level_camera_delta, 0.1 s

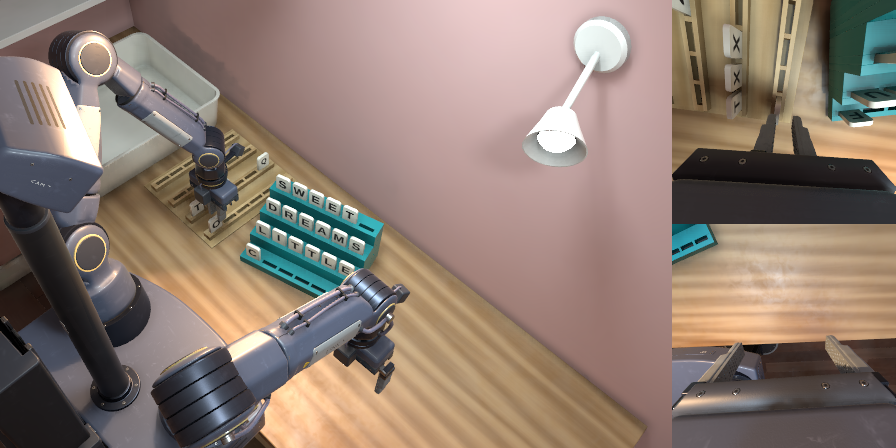R 97 1061 488, 0 100 0, 75 0 -67, 110. L -203 1251 952, 0 100 0, 76 0 -65, 21. Base. Camera 1342, 5 80 60, 100 -6 0

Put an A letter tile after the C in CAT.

R500500500500500500500 L492508507500506500500 B500500500
